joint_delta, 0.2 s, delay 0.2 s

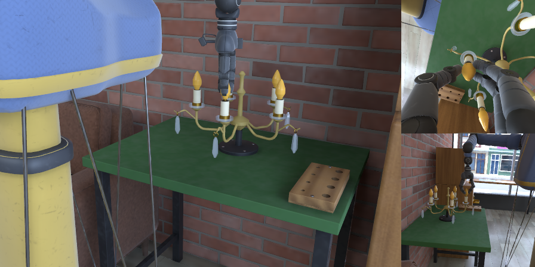R joints 100 33 -113 129 -72 -5 159, 552 -122 262, 0 -1 -100, 91 42 -1, 22, tips 0 -24 177, 15 19 178, -15 21 178. Torso joints 851. Base. Camera -544 -728 520, 80 51 -32, 54 -84 2

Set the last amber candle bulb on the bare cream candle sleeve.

R506497488501511498233511t500494500i500507500m500507500 T501 B500500500
